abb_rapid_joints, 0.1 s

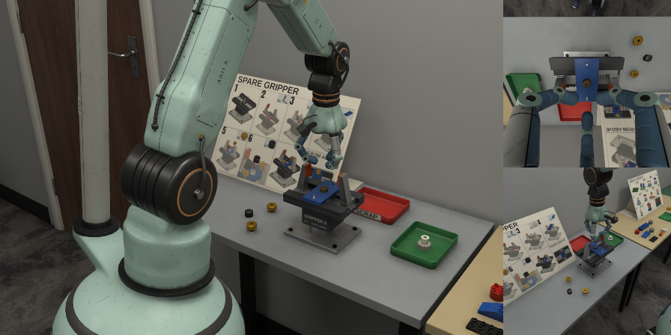R joints -18 19 110 -3 44 -58, 423 137 972, 1 1 -100, 21 98 1, 28, tips 0 -22 133, 19 11 133, -19 11 133. Torso joints 280. Base. Camera -366 -781 1562, 48 75 -44, 83 -55 -3
MoveAbsJ [-17.5,18.9,109.9,-2.9,43.6,-58.2], vmax, fine, tool0;
g_MoveTo 28.2;
Set_thumb [0.0,-21.8,133.0];
Set_index [19.3,11.0,132.8];
Set_middle [-19.2,11.3,132.9];
Set_torso [280.3];
Set_base [0.0,0.0,0.0];

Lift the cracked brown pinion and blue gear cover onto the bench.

MoveAbsJ [-17.5,20.0,110.4,-3.0,42.0,-58.1], vmax, fine, tool0;
g_MoveTo 28.4;
Set_thumb [0.0,-21.6,133.0];
Set_index [18.9,11.4,132.8];
Set_middle [-18.8,11.4,132.9];
Set_base [0.0,-0.1,0.0];
